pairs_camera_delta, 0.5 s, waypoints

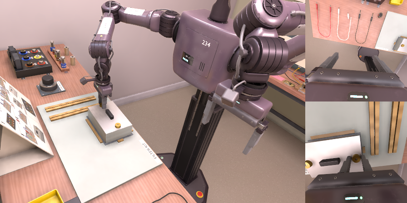R -247 11 1113, -14 80 59, -52 -56 64, 33. L 179 77 552, -14 79 59, -65 -52 55, 110. Base. Camera 789, 14 -80 -59

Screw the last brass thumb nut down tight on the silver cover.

R: position x=+0 y=+0 z=+0 rotation rx=+7.2 ry=-39.3 rz=-28.7 | L: position x=+0 y=+0 z=+0 | base forward=+0 left=+0 turn_left=+0.0
